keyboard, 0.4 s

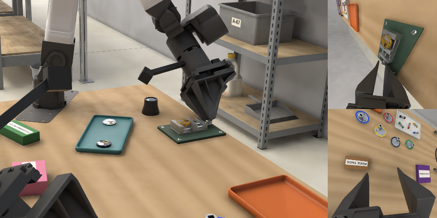R -71 284 426, 60 79 9, 68 -45 -59, 75. L 99 375 974, 50 60 -62, -28 79 54, 17. Camera 397, 1 35 94, 100 -4 0

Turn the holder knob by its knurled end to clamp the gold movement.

L> a4 w6 i5 j7
